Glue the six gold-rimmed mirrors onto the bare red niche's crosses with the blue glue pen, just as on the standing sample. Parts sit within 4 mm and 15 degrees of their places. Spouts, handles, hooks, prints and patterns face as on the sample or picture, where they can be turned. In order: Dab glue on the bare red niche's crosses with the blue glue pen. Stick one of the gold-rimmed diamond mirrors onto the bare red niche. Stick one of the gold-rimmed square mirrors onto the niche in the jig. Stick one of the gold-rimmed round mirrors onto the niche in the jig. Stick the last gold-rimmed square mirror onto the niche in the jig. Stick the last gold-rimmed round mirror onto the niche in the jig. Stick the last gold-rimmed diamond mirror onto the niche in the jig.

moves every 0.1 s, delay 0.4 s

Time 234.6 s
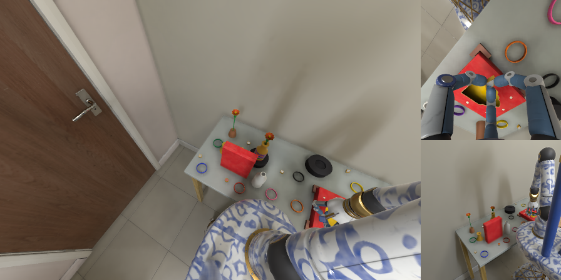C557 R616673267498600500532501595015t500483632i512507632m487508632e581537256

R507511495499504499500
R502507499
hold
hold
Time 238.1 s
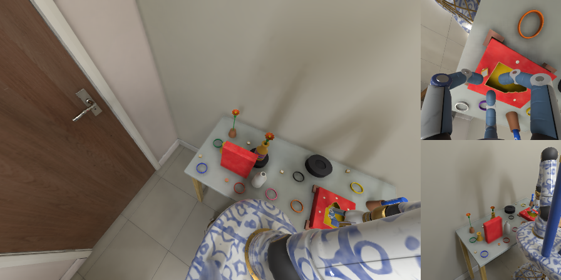C557 R621668266500600499552501585030t500477632i520512633m480512633e579536254

R478508548501499500500
R478510548
R478512548501499500500
R479514546
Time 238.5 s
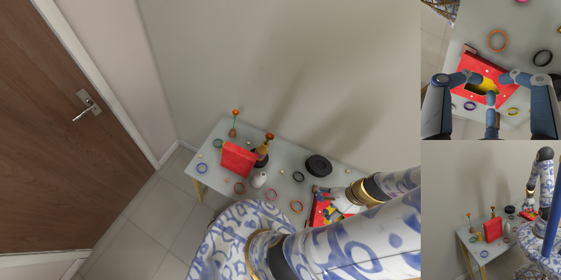C557 R610666289500600499550501586030t500477632i520512633m480512633e573536261

R479517546500499501500
R479520544
R481523540501499500500
R486526531
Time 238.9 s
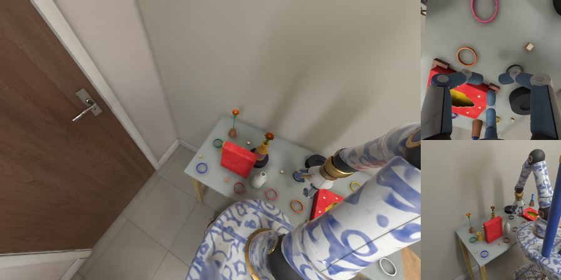C557 R602671307500600499549501587030t500477632i520512633m480512633e573540274

R491525520501499500500
R496519510
R499512503
hold
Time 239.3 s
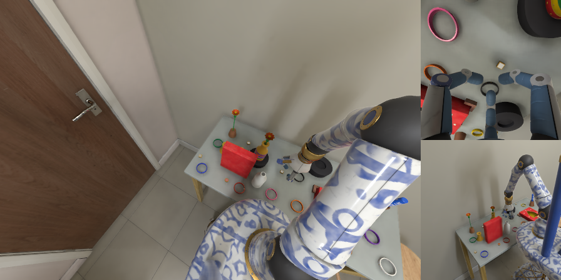C557 R593681324500600499548501587030t500477632i520512633m480512633e572548289

hold
hold
hold
R501507500
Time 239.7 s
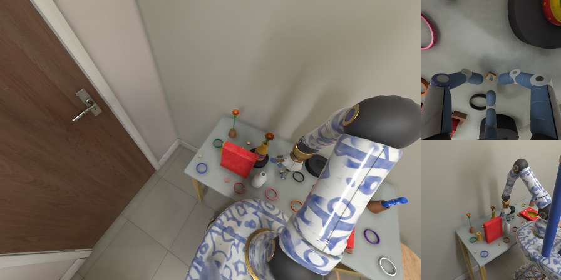C557 R592687327499600499548501588030t500477632i520512633m480512633e573553293

R500513500
R500513500
R500510500
R500506500
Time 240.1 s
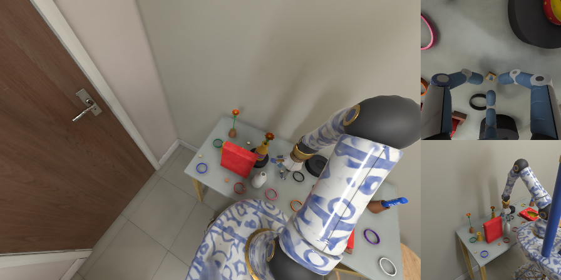C557 R592688327500600499548501588030t500477632i520512633m480512633e574553294

R500504500
hold
hold
Rt500503500i498499500m502499500
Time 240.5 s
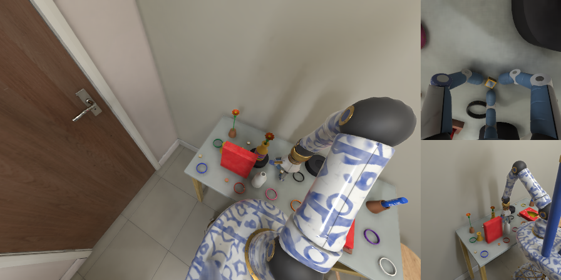C557 R592693327500600499548501588030t500477632i520512633m480512633e575556296

R500500499t500505500i496498500m504498500
hold
Rt500504500i496498500m504498500
R500501500t500503500i496498500m504498500
Rt500503500i496498500m504498500
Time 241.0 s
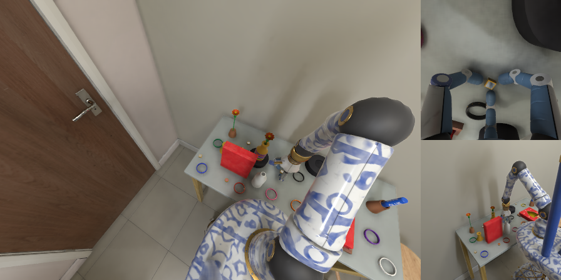C557 R592693327500600500548501588028t500478632i519511632m481511632e576557297

Rt500503500i499499500m501499500
Rt500499499
Rt500501499i497498498m503498498
R500499500
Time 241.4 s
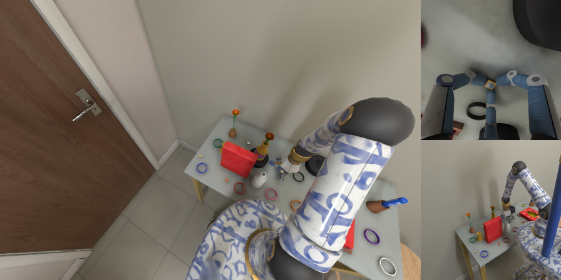C557 R592693327500600499548501588018t500483632i515509632m485509632e576557297

R500493499t500502499i496498498m504498498
R500484498
R503472494
R507464488
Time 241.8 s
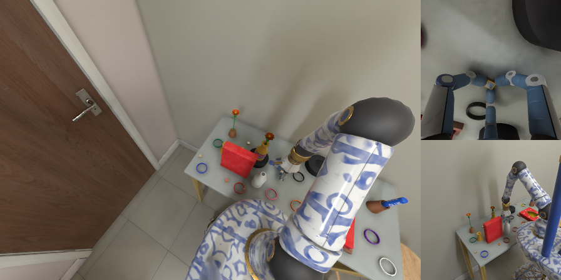C557 R592693327500600499548501588017t500484632i514508632m486508632e575556296

R512463476
R517468467
R521475460
R523483456
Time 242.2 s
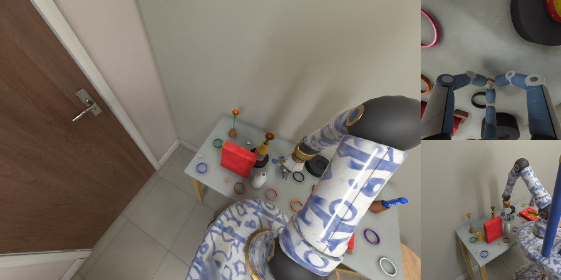C557 R594682324500600500548500588016t500484632i514508632m486508632e573549288

R524490454500501500500
R525495453
R524500454
R523505455
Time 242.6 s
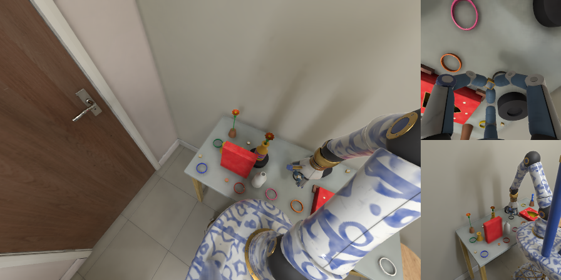C557 R603671308500600500548500588016t500484632i514508632m486508632e573540273

R520511461
R516517470
R509518483
R504515493
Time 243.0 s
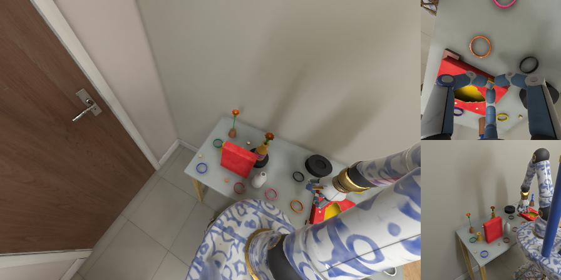C557 R613670287499600501549500587016t500484632i514508632m486508632e578538263

R501508498
hold
hold
R500506500
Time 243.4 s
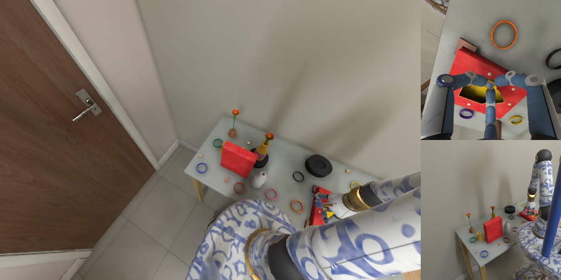C557 R618677279499600501548500587016t500484632i514508632m486508632e586541262

R500511501499499500500
R500511501
R500508500500499500500
R500505500
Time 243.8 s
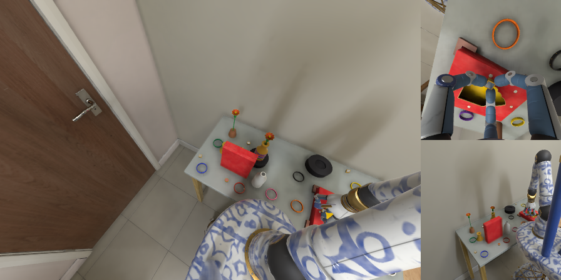C557 R618679279500600500549500587016t500484632i514508632m486508632e588542263

R500503500
R500501500
hold
hold
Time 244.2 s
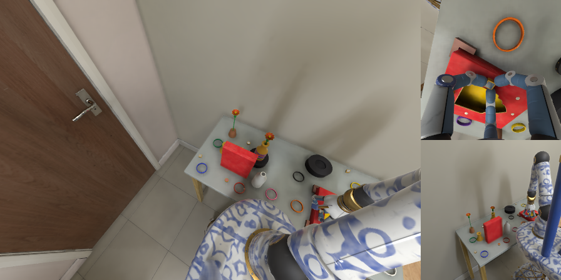C557 R618683279499600500547501588016t500484632i514508632m486508632e590545265

Ri498499499m502499499
Rt500500501i499500500m501500500
Rt500499500i501501500m499501500
Rt500498500i502501500m498501500
Rt500497500i502501500m498501500
Rt500497500i503502500m497502500
Rt500495500i505503500m495503500
Rt500495500m496502500
Ri502502501
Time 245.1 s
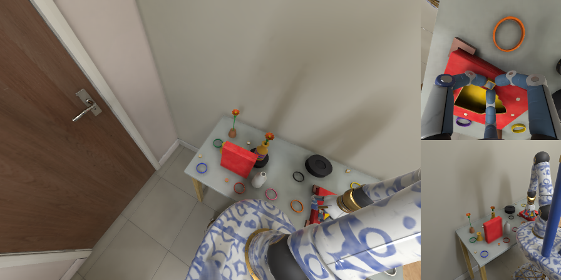C557 R618683279499600500547501588020t500482632i515508632m484509632e591545265

Rt500498501m499501501
R500496500t500500501
R500489500
R499480504
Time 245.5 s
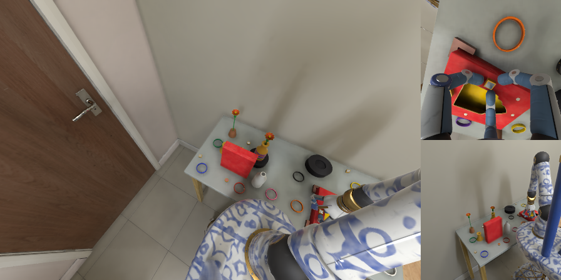C557 R618683279499600500547501588030t500477632i520511632m480511632e591545265

R497474511
R495475523500501500500
R493481536500502501500
R491488546500502501500
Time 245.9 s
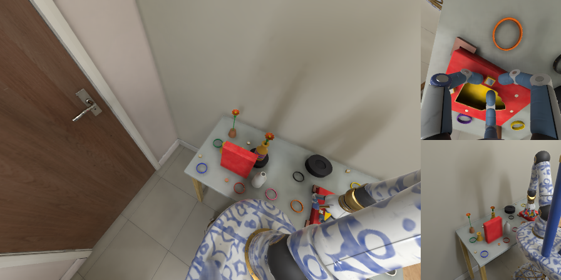C557 R618678279499600500547500588030t500477633i520512633m480512633e586542263

R489492551
R488496553500501500500
R488499553500502500500
R487500552500502501500
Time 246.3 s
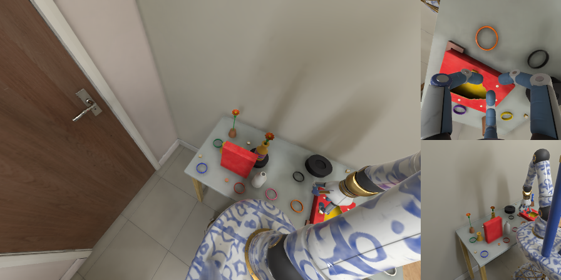C557 R615670294499600499549501587030t500477633i520512633m480512633e579539267

R486501552
R486502552501501500500
R485502551501501500500
R482503551
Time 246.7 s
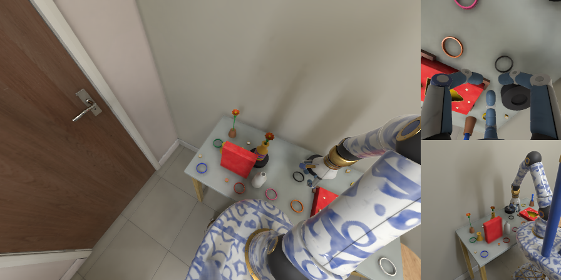C557 R609669317499600498552502586030t500477633i520512633m480512633e576543278

R480504551
R478505549
R476505547500499500500
R473505545500498500500
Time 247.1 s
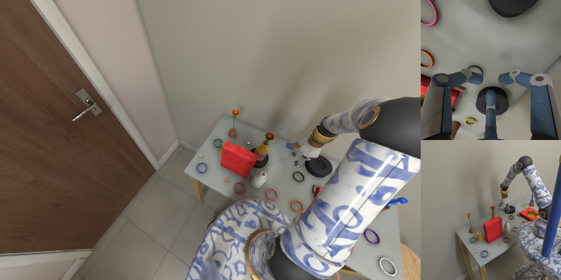C557 R601670343498600498553503585030t500477633i520512633m480512633e574550290

R468506543501497500500
R463508538501496500500
R459509530501496500500
R454510521502495500500
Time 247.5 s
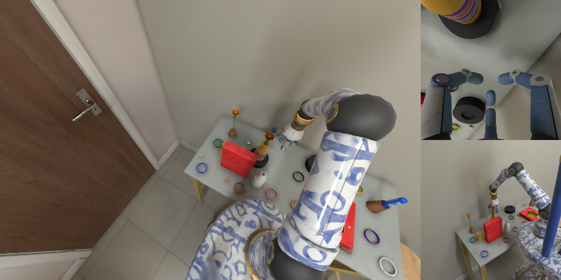C557 R589673363498600497551503586030t500477633i520512633m480512633e569560302

R450512509502494499500
R454516498501494499500
R463520491501494500500
R475520490501495500500
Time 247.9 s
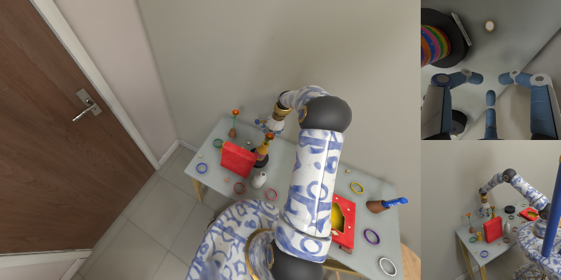C557 R572676374498600498546503589030t500477633i520512633m480512633e561567310

R487517492501497500500
R495511496
R499505499
hold
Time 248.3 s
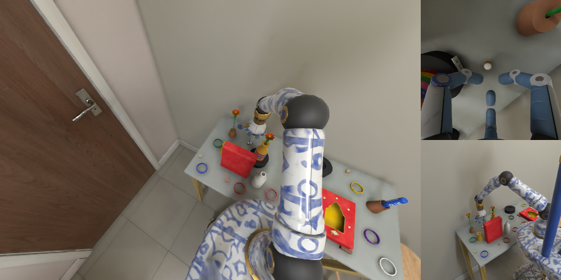C557 R556684372500600499538501593030t500477633i520512633m480512633e552568311

hold
hold
R500506500
R500512500
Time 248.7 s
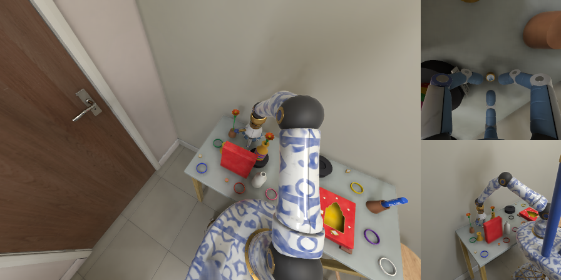C557 R555688371500600499537501593030t500477633i520512633m480512633e552569312

R500512500
R500510499
R500506499
R500503500
hold
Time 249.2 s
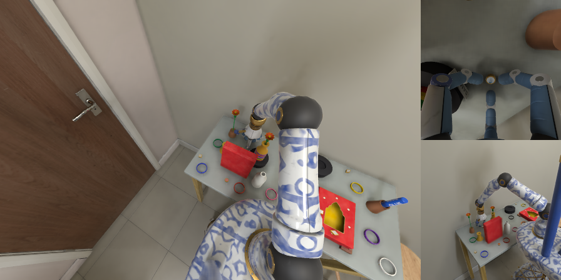C557 R555692371500600499537501593030t500477633i520512633m480512633e552571313

R500501500
hold
Ri501500500
Rt500503500i498498500m503499500
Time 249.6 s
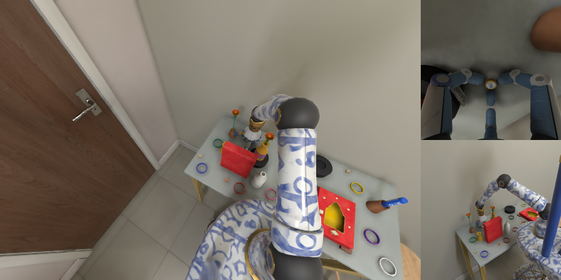C557 R555693371500600499537501593030t500477633i520512633m480512633e552572314

Rt500505500i496497500m504498500
R500500500t500505500m504498500
Rt500504500i496498500m504497500
Rt500503500i496498500m504497500
Rt500503500i496498500m504498500
Rt500504500i496498500m504498500
R500501500t500500499i498499499m502499499
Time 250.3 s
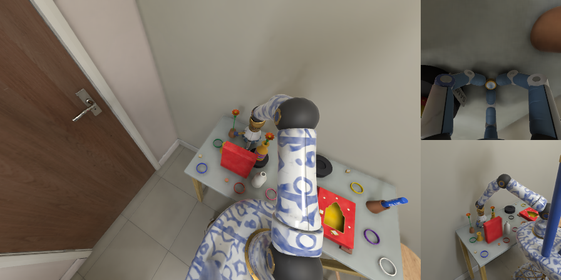C557 R555693371500600499537501593019t500483633i515509632m485509632e552572314

Rt500501498i497498497m504498497
hold
R500499500m503499498
R500492500
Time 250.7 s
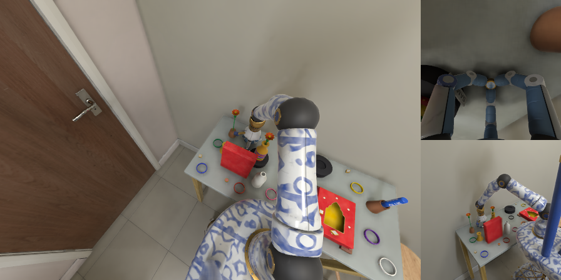C557 R555693371500600500537501593016t500484633i514508633m486508633e552572314

R502483501
R508473505500501500500
R515467509499502500500
R527468509499503501500
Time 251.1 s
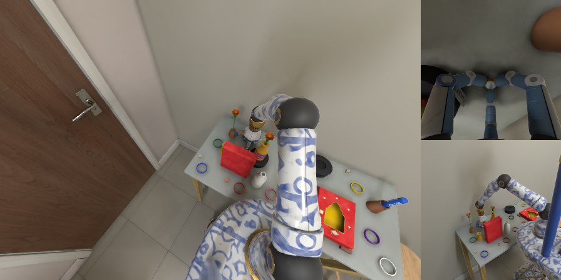C557 R555692371500600499537501593016t500483632i514507632m487507632e552571313

R538475507
R546481498499502500500
R549486486499502500500
R548490476
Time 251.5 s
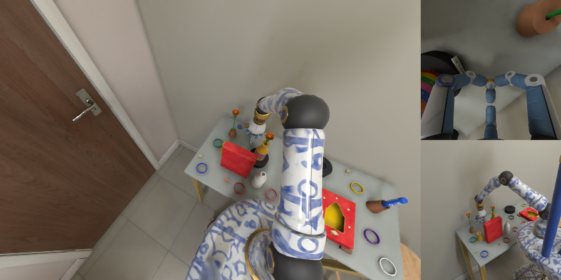C557 R562679374499600499540501592016t500483632i514507632m487507632e556566310

R544493468
R539495463
R536496459500499500500
R533497456500498500500
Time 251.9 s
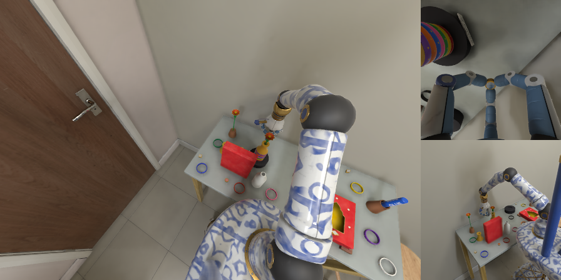C557 R582673369498600498542502591016t500484632i514507632m487508632e566563306

R530498455500497500500
R528498454499497500500
R527499452499497500500
R525500451500497499500
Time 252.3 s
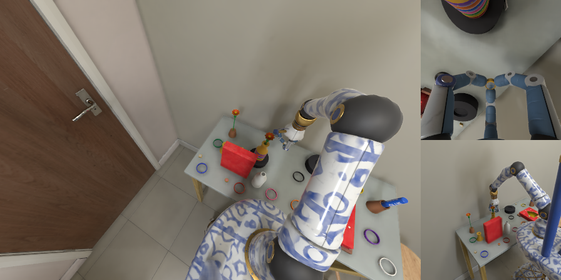C557 R600671349498600499540501592016t500484632i514507632m487508632e574555296

R524500451500496499500
R524501451499496500500m502498498
R524502451499496500500
R523504450500496500500
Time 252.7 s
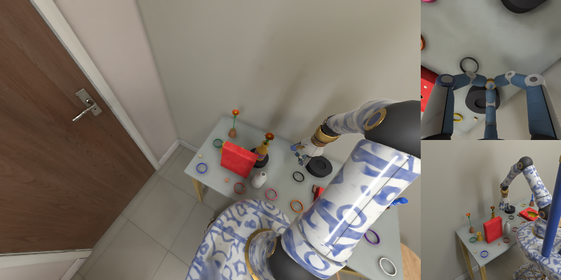C557 R611670331499600500536501593016t500484632i514507632m487508632e579548284

R522505451500496500500
R519508457499496499500
R514511466499497499500
R509513479500498500500
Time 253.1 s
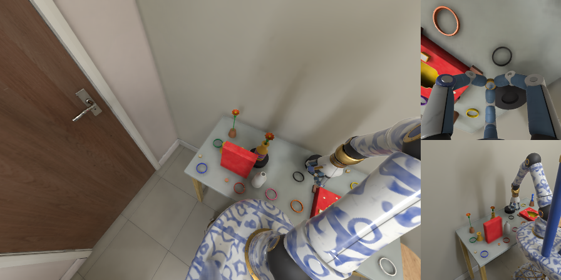C557 R622671309499600500529500596016t500483632i513507632m486507632e585545273

R505513490
R501507497
R500502500
hold
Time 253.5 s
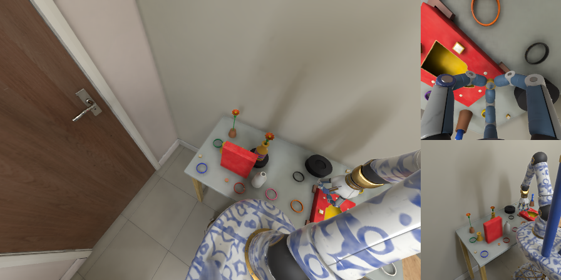C557 R628676294499600500525500597016t500483632i513507632m486507632e591546267

hold
R500505500
R500511499
R500511499
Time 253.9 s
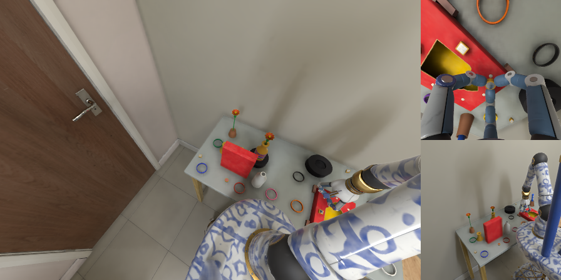C557 R629678293499600500525500597016t500483632i513507632m486507632e592547268

R500508500
R499505500
R500503500
hold
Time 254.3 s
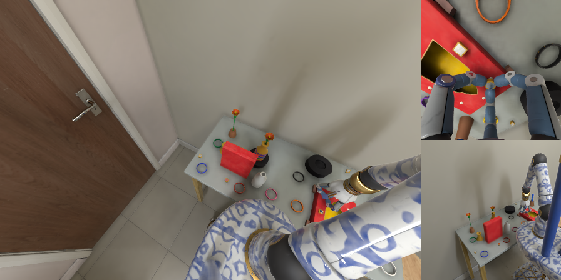C557 R629682293499600500525500597016t500483632i513507632m486507632e594549269

hold
hold
Rt500501500i499499500m501499500
Rt500501500i499500500m501500500
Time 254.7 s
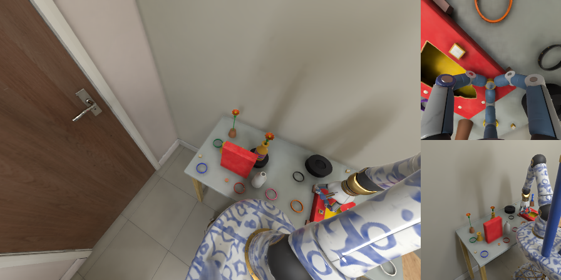C557 R629683293499600500525500597016t500483632i514507632m486507632e595550270

Rt500499500i501501500m499501500
Rt500498500i502501500m498501500
Rt500497500
Rt500497500i503501500m497501500
Rt500495500i504503500m496503500
Ri504503500
hold
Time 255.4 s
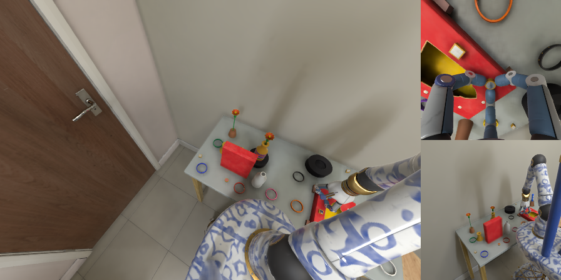C557 R629683293499600500525500597019t500482632i515508632m484508632e595550270

hold
R500496500m499501501
R500489500
R495480502500499500500
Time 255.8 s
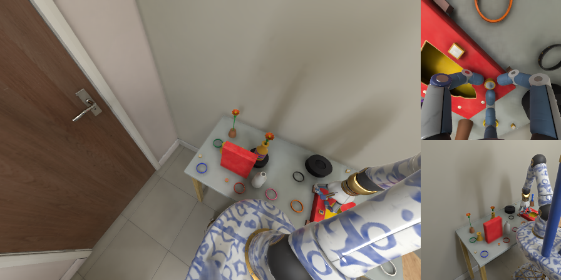C557 R629683293499600500525500597028t500477632i519511632m481510632e595550270

R488471504500498500500
R478467508500496500500
R466469511500493500500
R459472514499492500500
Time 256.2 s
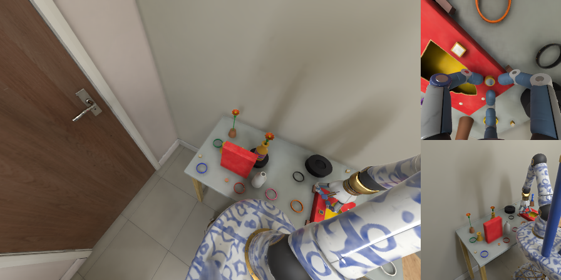C557 R628678293499600500524500597030t500476632i520511632m480511633e592547268

R457474515499492501500
R456476515500491501500
R456477515500491501500
R455478515500491501500
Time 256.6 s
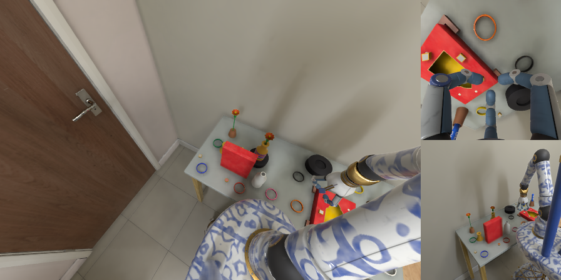C557 R612663299500600500514500599030t500476632i520511632m480511633e577538264

R454479516500491501500
R454480516500491501500
R453480517500491501500
R453481517500491501500
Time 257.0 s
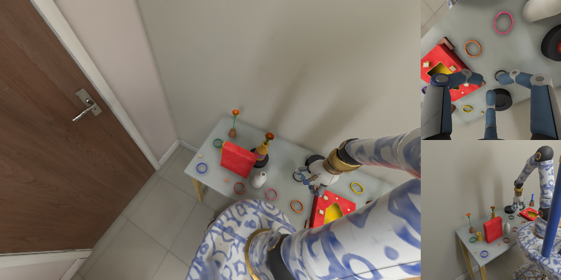C557 R595654304500600500502500600030t500476632i520511632m480511633e563532258

R453483517500491501500
R452485517500491501500
R451486517500491501500
R451487518500491502500
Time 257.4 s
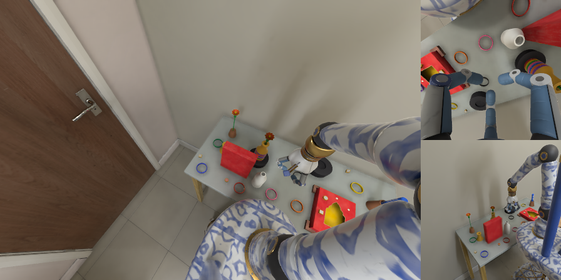C557 R574645311501600500488500599030t500476632i520511632m480511633e553530252

R452489518500491502500
R451492518500491501500
R450493519500490501500
R450496519500490501500
